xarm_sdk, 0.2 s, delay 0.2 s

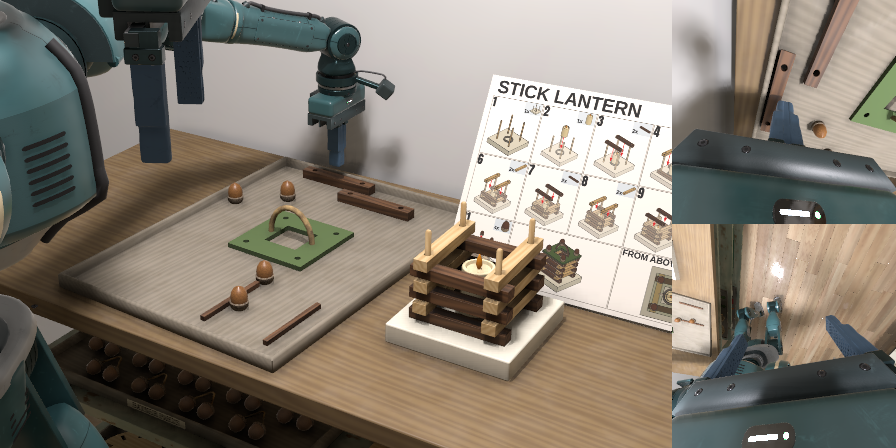R 312 -278 507, 0 0 -100, 0 -100 0, 110. L 348 703 63, -1 -1 -100, -45 -89 1, 0. Base. Camera 500 -1050 799, -8 89 -44, 100 8 -1
right.set_servo_cartesian([311.9, -278.5, 506.7, -180.0, 0.0, 0.0])
right.set_gripper_position(850)
left.set_servo_cartesian([348.4, 703.5, 62.6, 179.4, 0.4, -26.5])
left.set_gripper_position(0)
base.move(0.0, 0.0, 0.0)

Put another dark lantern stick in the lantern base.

right.set_servo_cartesian([312.2, -278.6, 506.3, -180.0, 0.0, 0.0])
left.set_servo_cartesian([337.8, 721.1, 53.3, 179.8, 0.7, -30.5])
base.move(0.0, -0.1, 0.0)
